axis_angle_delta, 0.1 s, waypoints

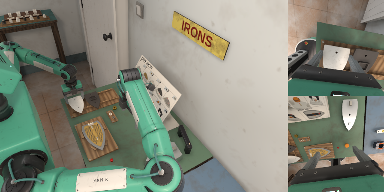R 490 -104 264, 0 0 -100, 0 -100 0, 110. L 356 378 37, 0 2 -100, 100 -3 0, 87. Base. Camera 201 -642 936, 41 62 -67, 85 -52 4

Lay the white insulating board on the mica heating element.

right position: 0.0 0.0 0.0; rotation: 0.75 -0.67 -0.01 0.1
left position: 1.0 -2.8 2.2; rotation: -0.48 -0.84 -0.27 0.7; gripper: 8.3
base: 0.0 0.0 0.0
